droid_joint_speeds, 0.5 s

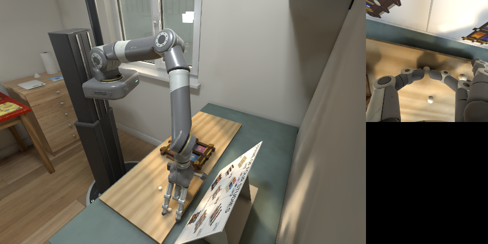R joints 13 71 -36 86 43 48 15, 527 -371 28, 0 0 -100, -21 -98 0, 9, tips 0 -18 159, 30 110 168, 0 14 160, -30 110 169. Torso joints 885. Base. Camera 622 -885 729, -15 83 -54, 98 19 1

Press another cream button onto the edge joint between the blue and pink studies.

[-0.02, -0.05, -0.02, 0.04, -0.03, 0.02, 0.00, 1.00, 0.000, 0.000, 0.000, 0.000, -0.018, 0.012, 0.000, 0.000, 0.000, 0.000, -0.006, 0.004, 0.000, 0.000, 0.000, 0.000]
